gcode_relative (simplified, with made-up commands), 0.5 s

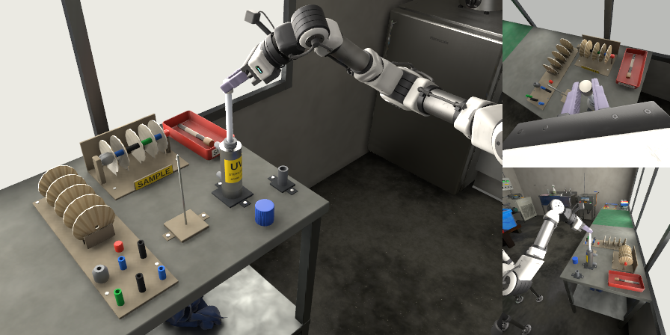R 833 132 1101, 72 27 -64, 35 -94 0, 21. Base. Camera 258 874 1572, 46 -66 -60, -82 -57 -1

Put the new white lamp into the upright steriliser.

G91 G1 X0.5 Y-0.4 Z-62.1 A0.0 B0.0 C0.0 S0.4
